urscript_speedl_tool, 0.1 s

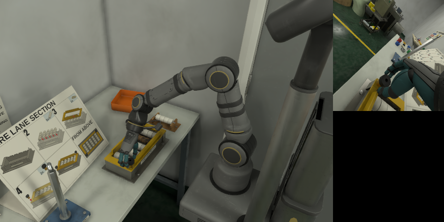R -114 728 702, 1 100 0, -53 1 -85, 35, tips 13 15 104, 20 63 105, 5 63 105. Base. Camera 1582, 2 58 82, 100 -3 0

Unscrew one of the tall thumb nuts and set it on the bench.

speedl(in_tool([-0.003, 0.000, 0.005, 0.00, -0.08, 1.88]), a=5)
rq_move(144)
set_thumb([0.000, 0.000, 0.000])
set_index([0.000, 0.000, 0.000])
set_middle([0.000, 0.000, 0.000])
set_base([0.000, 0.000, 0.00])
